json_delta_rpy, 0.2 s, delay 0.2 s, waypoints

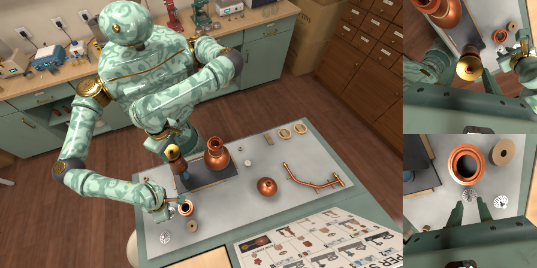R 543 -197 66, 1 -1 -100, 98 -21 1, 32. L 433 -76 269, -1 0 -100, 56 -83 0, 57. Base. Camera 779 -60 804, -54 16 -83, 47 88 -13

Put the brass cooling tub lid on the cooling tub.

{"right": {"position": {"x": 0.1, "y": 0.9, "z": -21.5}, "rotation": {"roll": 0.0, "pitch": 0.3, "yaw": 0.7}}, "left": {"position": {"x": 0.4, "y": -0.3, "z": -20.1}, "rotation": {"roll": 0.1, "pitch": -0.4, "yaw": -0.2}, "grip": 0.46}}
